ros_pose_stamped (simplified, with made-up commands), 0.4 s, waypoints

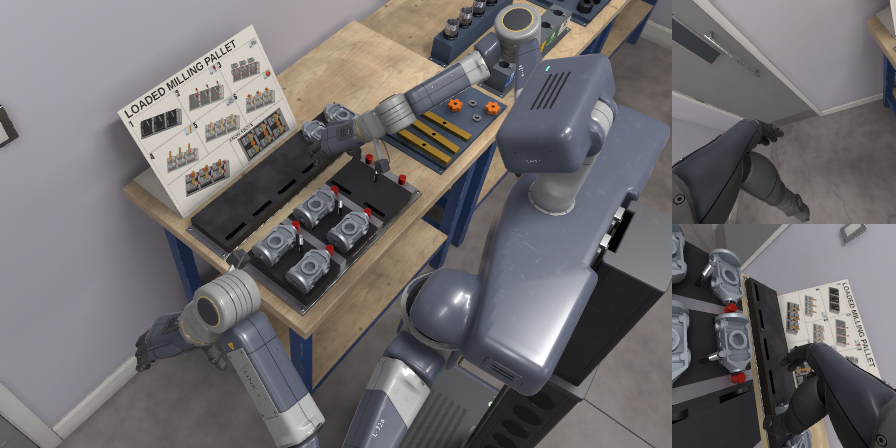R 519 -172 124, 20 -28 -94, 80 60 0, 75, tips 15 2 124, 24 92 125, 6 91 125, -10 40 66, -21 39 59. L 403 439 271, -13 7 -99, -93 -35 10, 96, tips 15 12 123, 21 -106 124, 4 -106 125, -13 -107 122, -28 -104 102. Base. Camera -4 662 1215, 31 -50 -81, -83 -56 3
right_pose: {position: {x: 0.5186, y: -0.1724, z: 0.1239}, orientation: {x: 0.441, y: 0.880, z: -0.081, w: 0.156}}
right_gripper: {position: 0.0746}
right_thumb: {thumb_x: 0.0148, thumb_y: 0.0018, thumb_z: 0.1242}
right_index: {index_x: 0.0236, index_y: 0.0916, index_z: 0.1253}
right_middle: {middle_x: 0.0065, middle_y: 0.0913, middle_z: 0.1253}
right_ring: {ring_x: -0.0100, ring_y: 0.0402, ring_z: 0.0660}
right_little: {little_x: -0.0211, little_y: 0.0392, little_z: 0.0594}
left_pose: {position: {x: 0.4029, y: 0.4389, z: 0.2713}, orientation: {x: 0.817, y: -0.571, z: -0.074, w: 0.012}}
left_gripper: {position: 0.0960}
left_thumb: {thumb_x: 0.0151, thumb_y: 0.0120, thumb_z: 0.1231}
left_index: {index_x: 0.0211, index_y: -0.1057, index_z: 0.1242}
left_middle: {middle_x: 0.0040, middle_y: -0.1062, middle_z: 0.1253}
left_ring: {ring_x: -0.0125, ring_y: -0.1069, ring_z: 0.1215}
left_little: {little_x: -0.0281, little_y: -0.1044, little_z: 0.1022}
base: {forward: 0.0000, left: 0.0000, turn_left: 0.000}

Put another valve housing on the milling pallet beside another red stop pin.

right_pose: {position: {x: 0.5843, y: -0.2334, z: 0.1108}, orientation: {x: 0.242, y: 0.955, z: -0.043, w: 0.167}}
right_gripper: {position: 0.0743}
right_thumb: {thumb_x: 0.0151, thumb_y: 0.0016, thumb_z: 0.1242}
right_index: {index_x: 0.0236, index_y: 0.0919, index_z: 0.1252}
right_middle: {middle_x: 0.0065, middle_y: 0.0911, middle_z: 0.1253}
right_ring: {ring_x: -0.0100, ring_y: 0.0402, ring_z: 0.0656}
right_little: {little_x: -0.0208, little_y: 0.0392, little_z: 0.0594}
left_pose: {position: {x: 0.4028, y: 0.4384, z: 0.2715}, orientation: {x: 0.817, y: -0.571, z: -0.075, w: 0.011}}
base: {forward: 0.0001, left: 0.0000, turn_left: 0.000}
